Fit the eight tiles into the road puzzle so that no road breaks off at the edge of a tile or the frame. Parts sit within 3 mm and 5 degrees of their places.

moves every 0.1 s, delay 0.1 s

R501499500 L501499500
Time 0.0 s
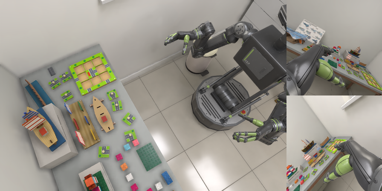C568 R546725417446527421416491554096t515488623i521606624m504606625r487607622l472604602e600789457 L610714301412528538545526585096t515512623i521394624m504394625r487393622l472396602e681782301

R501498500 L501498500
R500494501e500495500 L500494501e500495500
R500489501e501490501 L500489501e500490501
R501485501e501486501 L501484501e501486501
R501481500e501482500 L501481500e500482500
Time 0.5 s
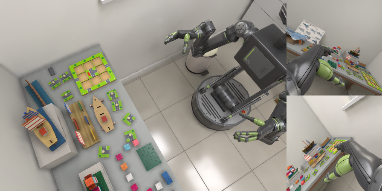C568 R546721417446527421416491554096t515488623i521606624m504606625r487607622l472604602e600787456 L610711301412528538545526585096t515512623i521394624m504394625r487393622l472396602e681779301

R501477500e498478499 L501477500e499478499
R501473501e495475498 L501473501e497475497
R500474501e496476499 L500474501e498476497
R500477501e499478500 L500477501e500478499
R501479500e501480500 L501479500e501480501
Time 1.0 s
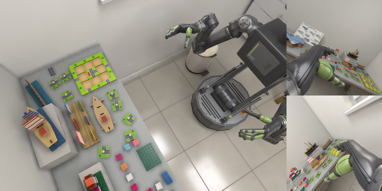C568 R546709417446527421416491554096t515488623i521606624m504606625r487607622l472604602e598775456 L610698301412528538545526585096t515512623i521394624m504394625r487393622l472396602e680767300

R501479500e501480500 L502479500e501480501
R501478501e500479500 L501478501e500479500
R501479501e501480501 L501479501e500480500
R501478501e500479500 L501478501e500479500
R501479501e501480500 L501479501e500480501
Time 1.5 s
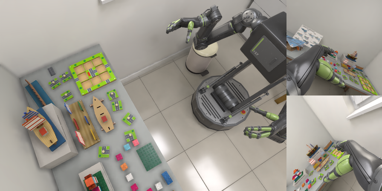C568 R546698417446527421416491554096t515488623i521606624m504606625r487607622l472604602e598763456 L610687301412528538545526585096t515512623i521394624m504394625r487393622l472396602e680756300

R501478501e500480500 L501478501e500480500
R501479500e501480500 L501479501e500480500
R501479500e500480500 L501478501e500480500
R501478501e500479500 L501478500e500479500
R501477501e500479500 L501478500e500479500
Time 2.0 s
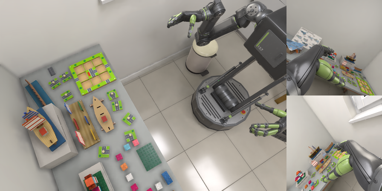C568 R546686417446527421416491554096t515488623i521606624m504606625r487607622l472604602e598752456 L610675301412528538545526585096t515512623i521394624m504394625r487393622l472396602e680744300

R501478501e500479500 L502478501e500479500
R501479501e501480500 L502479501e500480500
R501479501e500480500 L501478501e500480500
R502478500e500480500 L501478501e500480500
R502478500e500480500 L501479501e500480501
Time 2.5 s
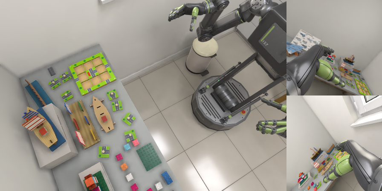C568 R546675417446527421416491554096t515488623i521606624m504606625r487607622l472604602e598741456 L610664301412528538545526585096t515512623i521394624m504394625r487393622l472396602e680733300

R501479501e501480500 L501479500e500480501
R501480501e502481501 L501480500e501481501
R501483501e504483501 L501482501e502483502
R501487501e506487502 L501487501e503487504
R501492501e504493501 L501492501e502493503
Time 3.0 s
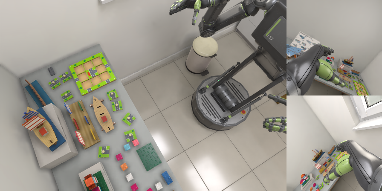C568 R546665417446527421416491554096t515488623i521606624m504606625r487607622l472604602e599730456 L610654301412528538545526585096t515512623i521394624m504394625r487393622l472396602e681722300

hold
hold
hold
hold
hold
hold
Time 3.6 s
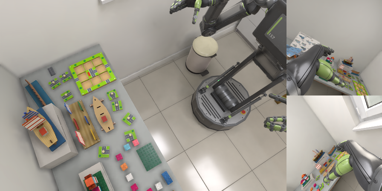C568 R546664417446527421416491554096t515488623i521606624m504606625r487607622l472604602e600729457 L610653301412528538545526585096t515512623i521394624m504394625r487393622l472396602e681721301

B503500499
B508501498
B513502498
B518502497
B522502495
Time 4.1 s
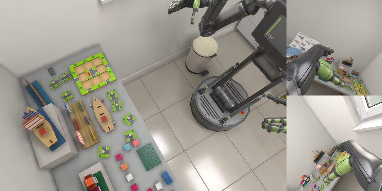C568 R543664416445527421417491555096t515488623i521606624m504606625r487607622l472604602e598728455 L607653299412528539546526585096t515512623i521394624m504394625r487393622l472396602e678721299

B527503494
B531503494
B535504493
B539504492
B543504491
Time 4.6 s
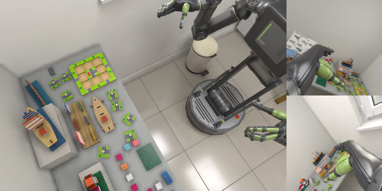C568 R529664410443527422418491557096t515488623i521606624m504606625r487607622l472604602e586728449 L590653292413528541548526584096t515512623i521394624m504394625r487393622l472396602e663721291

B546505491
B549505490
B552505489
B555505489
B557506488
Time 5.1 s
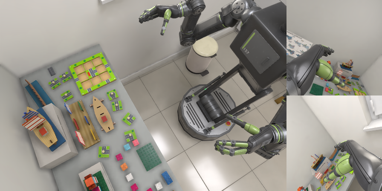C568 R507664401440527425420491560096t515488623i521606624m504606625r487607622l472604602e566728438 L564653281415528544551526582096t515512623i521394624m504394625r487393622l472396602e638721278

B559506488
B561506487
B562506487
B562506487
B562506488
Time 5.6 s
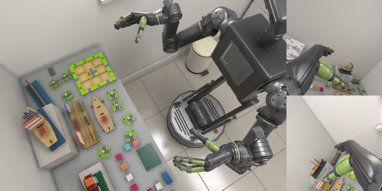C568 R479664391437528427423491563096t515488623i521606624m504606625r487607622l472604602e540728426 L530653268417528548555526580096t515512623i521394624m504394625r487393622l472396602e604721262

B562506488
B561506487
R502498501 B562506487
B560506488
B559506488
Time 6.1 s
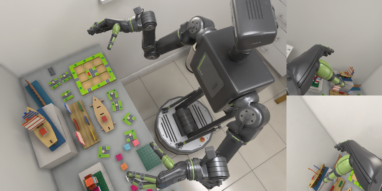C568 R450664383433527431426491567096t515488623i521606624m504606625r487607622l472604602e513728414 L495653258419528552559526577096t515512623i521394624m504394625r487393622l472396602e569721248

B556506488
B554506489
B552505490
B549505490
B545505490
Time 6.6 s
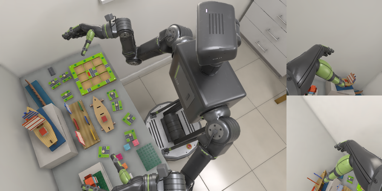C568 R424664376431527433429491570096t515488623i521606624m504606625r487607622l472604602e488728405 L464653249422528555562526574096t515512623i521394624m504394625r487393622l472396602e537721236

B542504491
L503498501 B539504492
B535504493
B530503494
B526502495
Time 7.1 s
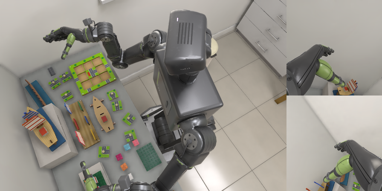C568 R406664373429527436431491572096t515488623i521606624m504606625r487607622l472604602e469728399 L441653244424528558564526572096t515512623i521394624m504394625r487393622l472396602e512721228

B521502496
B517502496
B512502497
B507501499
hold
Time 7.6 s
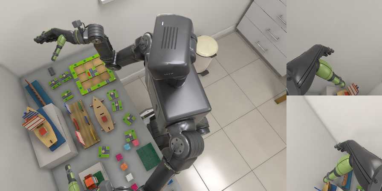C568 R397664371428527437432491573096t515488623i521606624m504606625r487607622l472604602e460728396 L431653242424528559565526571096t515512623i521394624m504394625r487393622l472396602e500721225

hold
hold
hold
hold
hold
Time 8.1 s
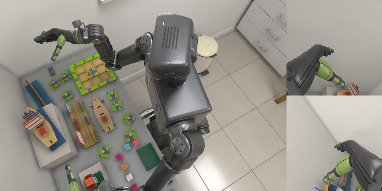C568 R397664371428527437432491573096t515488623i521606624m504606625r487607622l472604602e459728396 L431653243424528559565526571096t515512623i521394624m504394625r487393622l472396602e500721225

hold
hold
hold
hold
Ri501500500r500489501l500498501
Ri502500500m501500500r500458494l502476507
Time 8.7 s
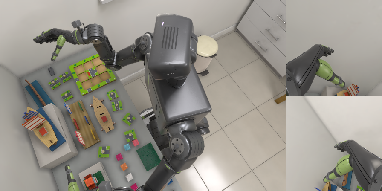C568 R397664371428527437432491573096t515488623i521606624m504606625r487607622l472604602e459728396 L431653242424528559565526571096t515512623i521394624m504394625r487393622l472396602e500721225

Ri502500500m502500500r502437467l506446496
Rm502500500r503450448l507439468
Rr502477457l505462455
Rl501489465
Rl500500486
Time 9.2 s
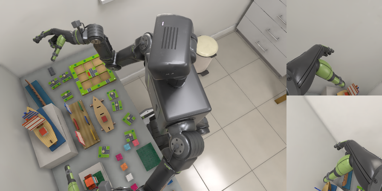C568 R397664371428527437432491573096t515488623i523606624m506606625r490540575l479538577e459728396 L431653242424528559565526572096t515512623i521394624m504394625r487393622l472396602e500721225

Rt500501500i501499500m500499500r500501495l500501494
R500504500502500500500t500512501i500485501m500488500
R499511499506501501500i500485501
R497518499510502502500t500514501i500487500m500488500
R497525498513502502500t500512500i500489500m500488500
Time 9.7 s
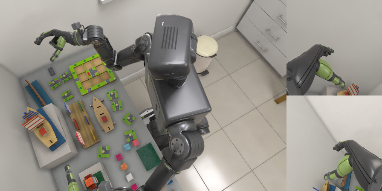C568 R396666371427530438433488573083t515497624i523593625m506597625r490540566l478539560e461730397 L431653242424528559565526572096t515512623i521394624m504394625r487393622l472396602e500721225

R496531497515502501500t500513500i500488500m500488500
R495536497517501501500t500513500i500488500m500488500
R494538497519501500500t500512500i500488500m500488500e529511518
R494539497519501499500t500510500i500490500m500488500e526507518
R494539497519500498500t500509500i500495500m500493500e522505515
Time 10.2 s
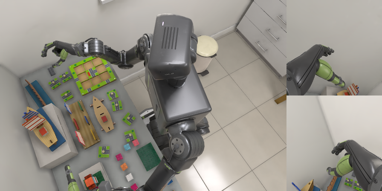C568 R393684370425545452435465568046t515516625i523575625m506579625r490540566l478539560e476737404 L431653242424528559565526571096t515512623i521394624m504394625r487393622l472396602e500721225

R493541497519499498500t500502500i500497500m500495500e520504513
R493541497518498497500t500503500m500497500e516502512
R493542497518498496500t500504499i500496499m500497499r500500499l501500499e512500511
R493543497518497495500t501514497i499493499m500493498r500500497l501500497e508498509
R493543497518497494500t500501500i500501500m500499500r501500500l501500500e505497509
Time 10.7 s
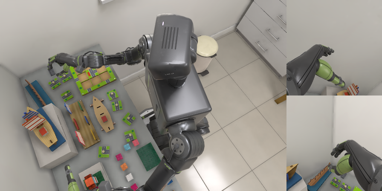C568 R389708369429563470432447551030t515524624i523568625m506569625r490540566l479539560e486739411 L431653242424528559565526571096t515512623i521394624m504394625r487393622l472396602e500721225

R492544497517496493500m500501501r500500501l500500501e501496508
R492545497516495492500e498496507
R492546497515494491500e496496505
R491546497515494490500e493495503
R491547497514493489500t500499500e490495502
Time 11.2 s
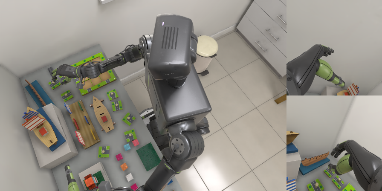C568 R384734367440579487421445528028t515526624i523569625m506568625r490540566l479539560e487737415 L431653242424528559565526572096t515512623i521394624m504394625r487393622l472396602e500721225

R491548497513492489500e488495501
R492545497510493489500e487495499
R493536498507494490500
R495526499505495493500
R497517500503496495500
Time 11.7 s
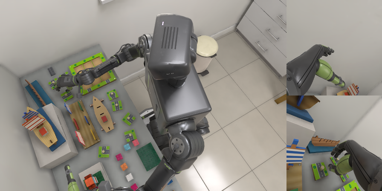C568 R380759366459591499409459506029t515525624i523569625m506568625r490540566l479539560e481734415 L431653242424528559565526572096t515512623i521394624m504394625r487393622l472396602e500721225

R499509500502498497500
R501503500
hold
hold
hold
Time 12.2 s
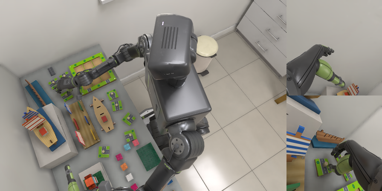C568 R379764366463593501407463501029t515525624i523569625m506568625r490540566l479539560e479734415 L431653242424528559565526571096t515512623i521394624m504394625r487393622l472396602e500721225

hold
hold
R501498500
hold
R501498500
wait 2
R502508498t500505500i500496500m500495500
R502517497
R503518497i500495500m500495500
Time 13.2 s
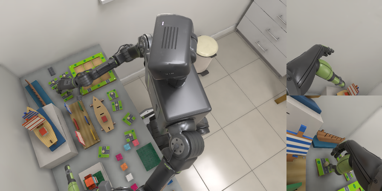C568 R379767365463593501407463501024t515527624i523567625m506566626r490540566l479539560e479734414 L431653242424528559565526571096t515512623i521394624m504394625r487393622l472396602e500721225

R502512498t500504500i500495500m500495500
R501508499t500504500i500495500m500495500
R501505500i500495500m500494500
R501503500t500504500i500495500m500494500
R501501500t500504500i500495500m500494500
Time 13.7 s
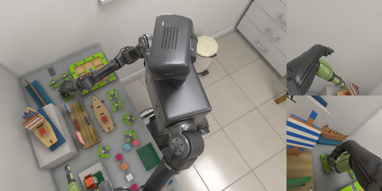C568 R380772364463593501407463501011t515533624i524560625m506558626r490540566l479539560e481736412 L431653242424528559565526572096t515512623i521394624m504394625r487393622l472396602e500721225

Rt500502500i500499500m500499499
R501500500t501506498i499498499m500497498r500500498l500500498
Rt501508497i499497498m500496497r500500497l501500497
hold
Rt501508498i499494499m500494498r500500497l501501497
R500494501i499494499r500500497
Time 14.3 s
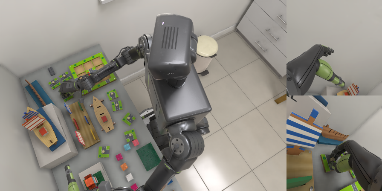C568 R380773364463593501407463501008t515535624i524559625m506557625r490540563l479539557e481736412 L431653242424528559565526571096t515512623i521394624m504394625r487393622l472396602e500721225

R501488502l500500498
R506480506r500500497l500500498
R513474513
R524474523501501501500t500510497i499496498m500497498r500501497l500501498e514489530
R533479531e523486537
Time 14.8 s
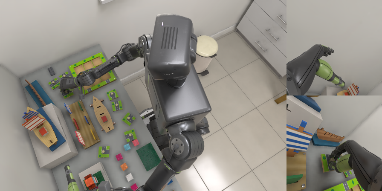C568 R383764368463593501407463502007t516534624i523557626m506555625r490540559l479540554e482735416 L431653242424528559565526571096t515512623i521394624m504394625r487393622l472396602e500721225

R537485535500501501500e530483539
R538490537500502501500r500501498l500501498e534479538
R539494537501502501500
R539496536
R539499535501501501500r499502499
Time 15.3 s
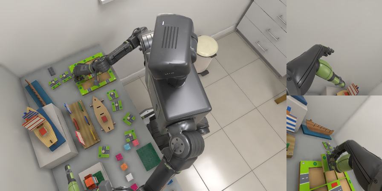C568 R404758388461592503408461504007t516534624i523558625m506556625r490541556l478541551e499724436 L431653243424528559565526571096t515512623i521394624m504394625r487393622l472396602e500721225

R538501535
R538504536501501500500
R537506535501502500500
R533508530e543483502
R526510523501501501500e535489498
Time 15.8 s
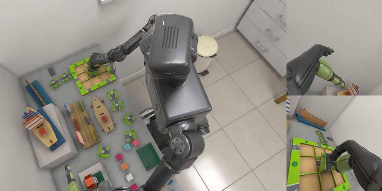C568 R424760407460592505409460505000t515540623i523555624m506553624r490543556l478542551e523710447 L431653243424528559565526571096t515512623i521394624m504394625r487393622l472396602e500721225

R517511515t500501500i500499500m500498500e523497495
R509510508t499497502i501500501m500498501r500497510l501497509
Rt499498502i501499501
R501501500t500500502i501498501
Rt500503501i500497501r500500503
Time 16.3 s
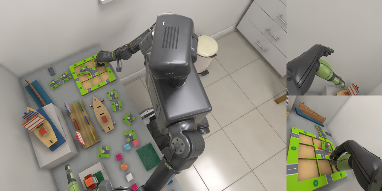C568 R430764412459591506409459506000t515540624i524554625m506551625r490540565l479538559e535707446 L431653243424528559565526571096t515512623i521394624m504394625r487393622l472396602e500721225

R498498499t500491500i500509500m500512500
R492495499500502500500t500484499i500515500m500515500
R485493498499504499500i500517500m500515500
R476494496499506498500t500491500i500509500
R468495495499507498500
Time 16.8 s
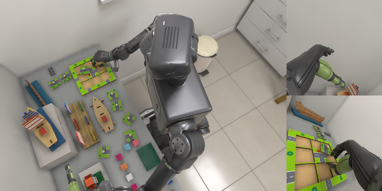C568 R425763412461592506409460510026t515527624i524568626m506567625r490540566l479539560e531708446 L431653243424528559565526571096t515512623i521394624m504394625r487393622l472396602e500721225

R463496494499508498500e457515498
R463498494499508498500e458516494
R468500495499507499500e466516490
R476501496499505499500e476514489
R485502497499503499500
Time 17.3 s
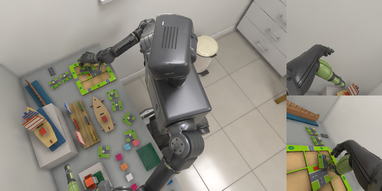C568 R407763409465593509410464523029t515525624i524569626m506569625r490540566l479539560e510717444 L431653243424528559565526572096t515512623i521394624m504394625r487393622l472396602e500721225

R492503497499502500500
R498502499500501500500
hold
R501498500
hold
R501500500t500506500i500494500m500496500
R501506500
